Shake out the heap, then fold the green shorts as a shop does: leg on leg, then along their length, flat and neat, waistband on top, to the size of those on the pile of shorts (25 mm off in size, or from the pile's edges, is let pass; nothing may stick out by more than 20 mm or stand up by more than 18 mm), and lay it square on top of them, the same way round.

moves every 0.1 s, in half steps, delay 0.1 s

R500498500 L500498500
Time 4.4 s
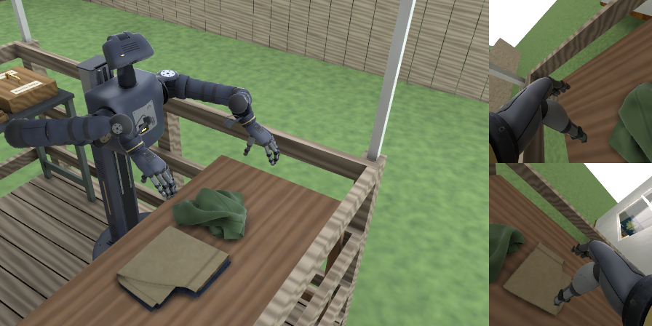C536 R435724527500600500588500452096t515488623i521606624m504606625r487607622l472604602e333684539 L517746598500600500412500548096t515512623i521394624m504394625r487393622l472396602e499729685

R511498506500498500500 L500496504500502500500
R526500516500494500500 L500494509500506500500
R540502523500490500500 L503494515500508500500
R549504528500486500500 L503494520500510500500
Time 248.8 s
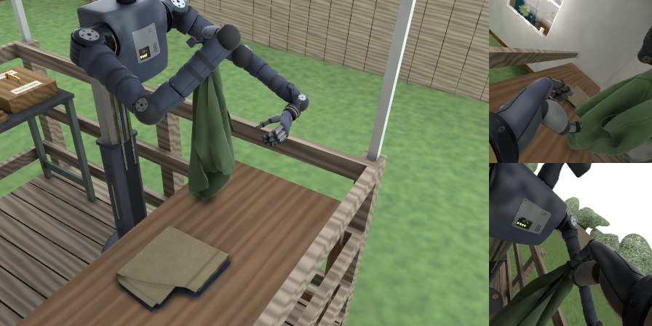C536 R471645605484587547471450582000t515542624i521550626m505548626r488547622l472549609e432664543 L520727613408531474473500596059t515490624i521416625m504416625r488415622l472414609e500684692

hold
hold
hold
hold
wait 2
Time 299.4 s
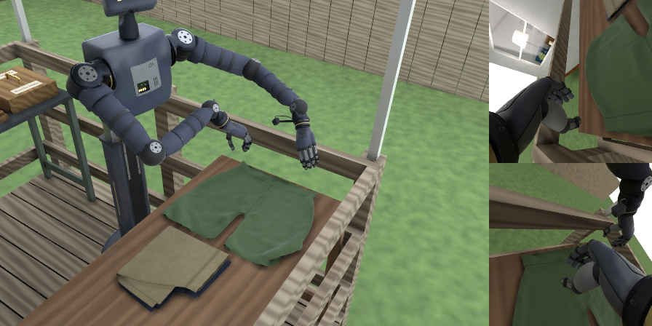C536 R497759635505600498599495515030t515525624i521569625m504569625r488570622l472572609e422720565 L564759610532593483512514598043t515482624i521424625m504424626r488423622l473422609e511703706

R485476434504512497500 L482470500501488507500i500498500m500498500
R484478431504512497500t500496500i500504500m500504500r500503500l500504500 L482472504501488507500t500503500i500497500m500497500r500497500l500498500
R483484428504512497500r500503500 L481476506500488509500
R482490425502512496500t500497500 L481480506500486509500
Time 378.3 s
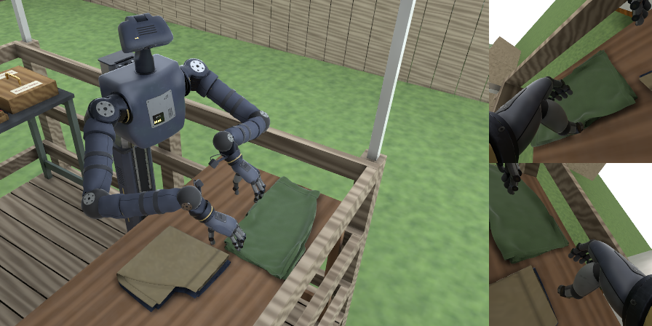C536 R488764507500600500600500501065t515507624i521587626m504587625r487588621l472589609e386734516 L506766566500600500411500546065t515493624i522413625m504413625r488412622l472411609e518737649

R434498527
R422496529500498500500
R416496531500498500500
R417498533502496501500
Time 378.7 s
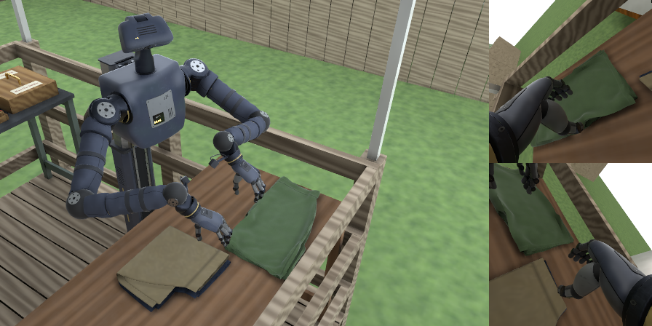C536 R473764512501600499600499502065t515507624i521587626m504587625r487588621l472589609e369733516 L505766566500600500411500546065t515493624i522413625m504413625r488412622l472411609e518737649

R431498529
R448498522
R471498512
hold
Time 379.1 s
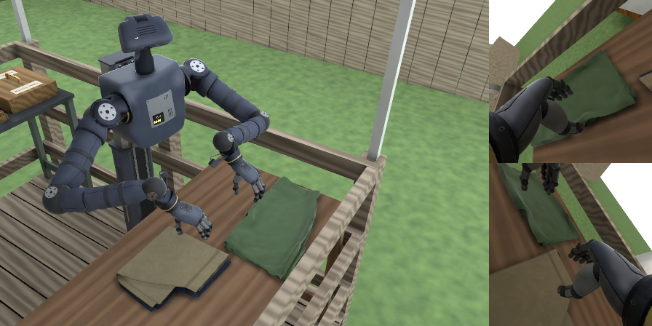C536 R459764518500600500600500504065t515507624i521587626m504587625r487588621l472589609e356729517 L505766567500600500411500546065t515493624i522413625m504413625r488412622l472411609e518737649

hold
hold
hold
hold
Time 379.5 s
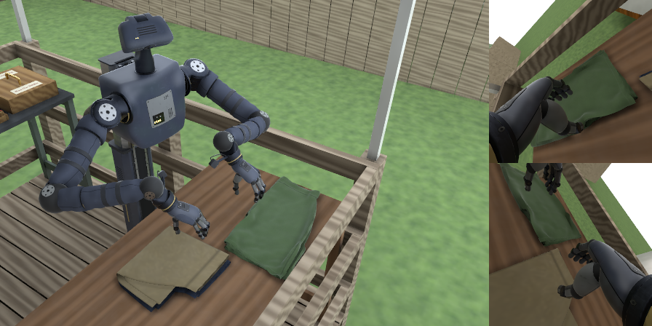C536 R459764518500600500600500504065t515507624i521587626m504587625r487588621l472589609e356729517 L506766567500600500411500546065t515493624i522413625m504413625r488412622l472411609e518737649

B500500498
B500500494
B500500487
R498498499 B500500479
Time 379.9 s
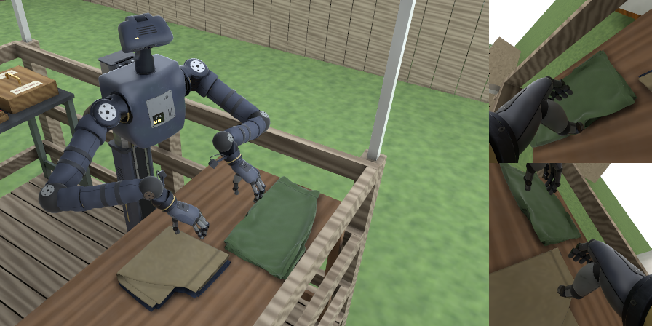C536 R458764517500600500600500503065t515507624i521587626m504587625r487588621l472589609e354729517 L505766565500600500412500547065t515493624i522413625m504413625r488412622l472411609e518737647

B500500471
R496498498 L498498499 B500500465
L498498499 B500500459
B500500453
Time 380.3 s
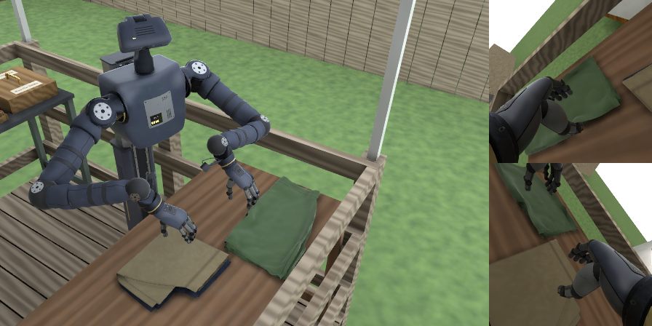C536 R445764512500600500600500493065t515507624i521587626m504587625r487588621l472589609e341729523 L497766556500600500417500555065t515493624i522413625m504413625r488412622l472411609e517737635

B500500448
B500500442
L498498499 B500500437
R497498501 B500500433
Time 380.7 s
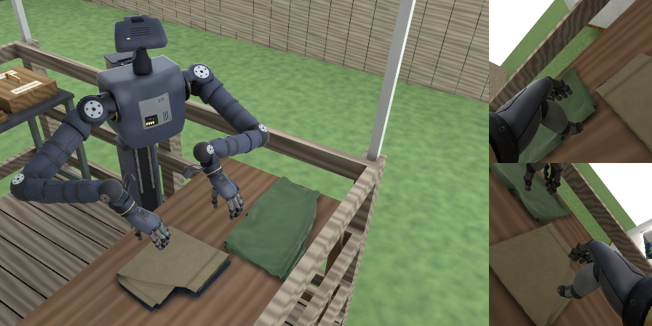C536 R423764507500600500597500477065t515507624i521587626m504587625r487588621l472589609e321729535 L481766541500600500427500568065t515493624i522413625m504413625r488412622l472411609e514737614

B500500429
B500500425
B500500422
B500500420
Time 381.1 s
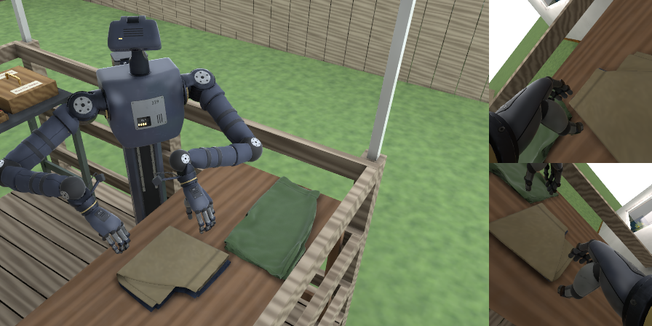C536 R391764506500600500590500456065t515507624i521587626m504587625r487588621l472589609e298728556 L456766526500600500444500583065t515493624i522413625m504413625r488412622l472411609e504737590

B500500418
B500500417
B500500416
L499496502 B500500416
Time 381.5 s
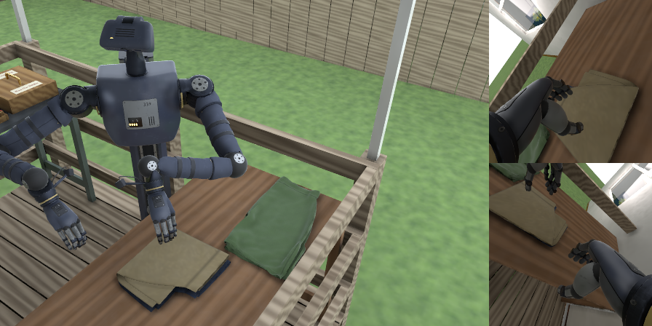C536 R357764512500600500576500435065t515507624i521587626m504587625r487588621l472589609e279728585 L425766516500600500466500594065t515493624i522413625m504413625r488412622l472411609e487737566

B500500417
B500500418
B500500420
B500500422
